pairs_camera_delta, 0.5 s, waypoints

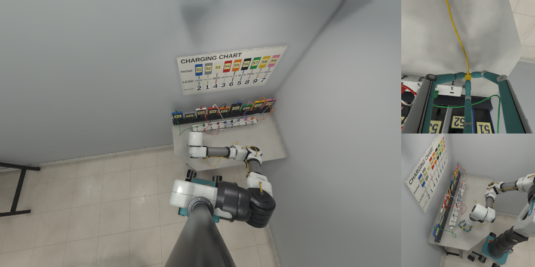R -54 43 1077, -9 6 99, -97 -22 -8, 14, tips 0 -14 199, 12 7 199, -11 6 198. Base. Camera 1078, 0 -36 -93

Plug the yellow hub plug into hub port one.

position x=+7 y=-12 z=+4 rotation rx=+1.2 ry=+0.4 rz=+3.3 grip=-14 thumb thumb_x=+0 thumb_y=+5 thumb_z=-2 index index_x=-7 index_y=-8 index_z=-3 middle middle_x=+0 middle_y=+0 middle_z=+0 | base forward=+0 left=+0 turn_left=+0.0
